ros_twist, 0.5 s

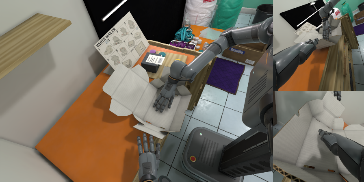R 437 3 857, 0 -5 -100, 23 97 -5, 29, tips 57 103 74, 34 144 95, 6 153 101, -22 144 97. L 374 374 954, 14 -19 -97, -56 79 -24, 28, tips 58 -103 74, 33 -142 97, 6 -153 101, -22 -145 97. Camera 290 452 1641, 38 -44 -81, -86 -48 -14

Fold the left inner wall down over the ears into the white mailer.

right_twist: {linear: {x: 0.000, y: 0.000, z: 0.000}, angular: {x: 0.00, y: 0.00, z: 0.00}}
right_gripper: {position: 0.013}
right_thumb: {thumb_x: 0.000, thumb_y: 0.000, thumb_z: 0.000}
right_index: {index_x: 0.000, index_y: 0.000, index_z: 0.000}
right_middle: {middle_x: 0.000, middle_y: 0.000, middle_z: 0.000}
right_ring: {ring_x: 0.000, ring_y: 0.000, ring_z: 0.000}
left_twist: {linear: {x: 0.037, y: -0.004, z: 0.033}, angular: {x: 0.00, y: 0.00, z: 0.04}}
left_gripper: {position: 0.028}
left_thumb: {thumb_x: 0.000, thumb_y: 0.000, thumb_z: 0.000}
left_index: {index_x: 0.000, index_y: -0.003, index_z: -0.001}
left_middle: {middle_x: 0.000, middle_y: 0.000, middle_z: 0.000}
left_ring: {ring_x: 0.000, ring_y: 0.000, ring_z: 0.000}
